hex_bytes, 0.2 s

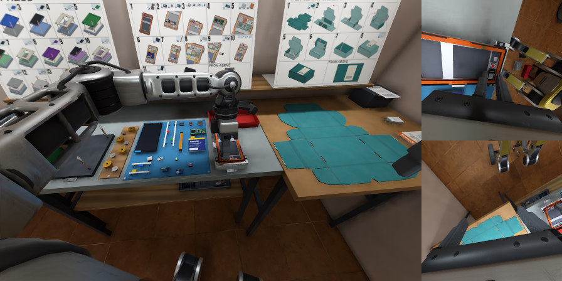R 317 161 98, 0 100 0, -97 0 26, 110. L 46 361 303, 3 94 -33, 7 -33 -94, 18. Base. Head 15 45. Camera 407, 0 71 71, 100 0 0

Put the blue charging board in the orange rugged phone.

80080080080080080000072285178C850803802CBB800800800800800
